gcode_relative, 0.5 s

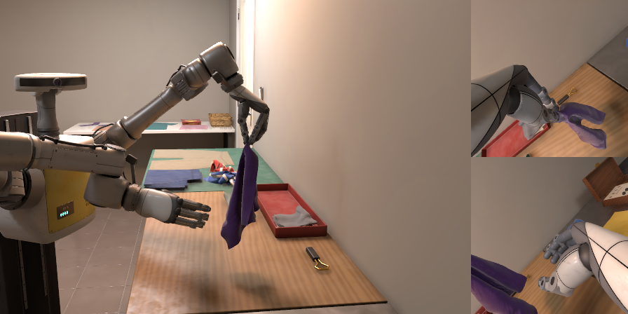R 598 -123 221, 50 78 -38, 84 -54 0, 34, tips 14 26 134, 25 76 135, 7 76 135, -12 76 131. L 676 67 370, -9 -2 -100, -95 -31 9, 0, tips 17 -41 136, 24 -52 135, 9 -53 136, -11 -51 131. Base. Camera 997 -1060 571, -30 93 -21, 95 31 1

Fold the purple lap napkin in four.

T2 G91 G1 X0.2 Y0.6 Z0.4
